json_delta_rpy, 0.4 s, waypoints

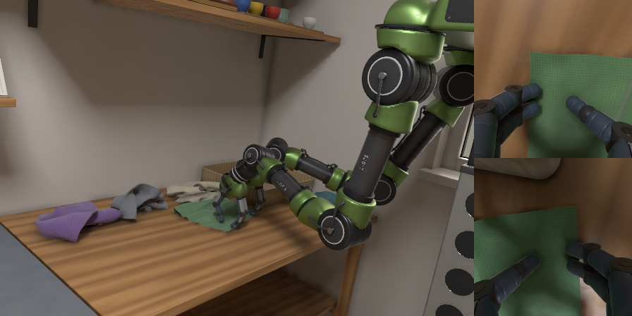R 581 41 20, 0 0 -100, -97 -24 0, 29, tips 0 -24 145, 12 22 146, -12 22 147. L 539 183 20, 0 0 -100, 96 26 0, 29, tips 0 24 145, 12 -23 147, -12 -22 147. Base. Camera -283 1156 533, 63 -74 -23, -74 -66 13

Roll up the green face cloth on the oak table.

{"right": {"position": {"x": -0.5, "y": -0.4, "z": -4.0}, "thumb": {"thumb_x": 0.0, "thumb_y": -0.5, "thumb_z": 0.0}, "index": {"index_x": 0.0, "index_y": -0.4, "index_z": 0.0}, "middle": {"middle_x": 0.0, "middle_y": -0.3, "middle_z": 0.0}}, "left": {"position": {"x": 0.0, "y": 0.2, "z": -3.0}, "thumb": {"thumb_x": 0.0, "thumb_y": -0.2, "thumb_z": 0.1}, "index": {"index_x": 0.0, "index_y": -0.2, "index_z": 0.3}, "middle": {"middle_x": 0.0, "middle_y": -0.5, "middle_z": -0.5}}, "base": {"forward": 0.0, "left": -0.1, "turn_left": 0.0}}
